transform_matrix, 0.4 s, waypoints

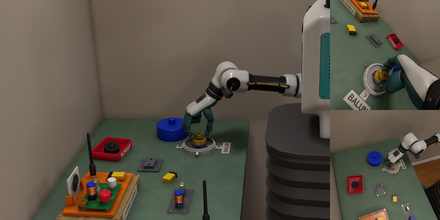R 402 -341 53, 0 -1 -100, 95 31 0, 35, tips 15 22 124, 23 72 125, 6 71 125, -10 40 66, -22 40 59. Base. Camera 66 1303 827, 24 -89 -38, -97 -24 -6
matrix: -0.311 0.950 -0.001 0.402 0.950 0.311 -0.009 -0.341 -0.009 -0.003 -1.000 0.053; gripper: 0.035; thumb: 0.015 0.022 0.124; index: 0.023 0.072 0.125; middle: 0.006 0.071 0.125; ring: -0.010 0.040 0.066; little: -0.022 0.040 0.059
base: 0.000 0.000 0.000

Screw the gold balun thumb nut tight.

matrix: -0.896 0.444 -0.004 0.404 0.444 0.896 -0.003 -0.343 0.002 -0.005 -1.000 0.053; middle: 0.006 0.072 0.125
